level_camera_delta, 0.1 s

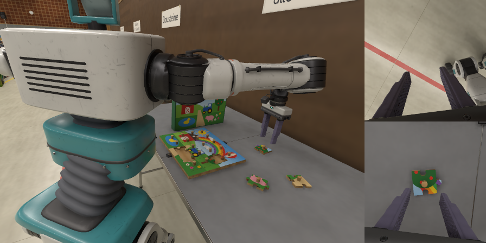R 423 393 743, 0 100 1, -29 -1 96, 58. L -468 330 828, 0 100 0, 91 0 -42, 58. Base. Camera 458, 2 40 92, 100 -4 0

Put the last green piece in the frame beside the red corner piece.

R498503499500500500501 L500500500 B500500500
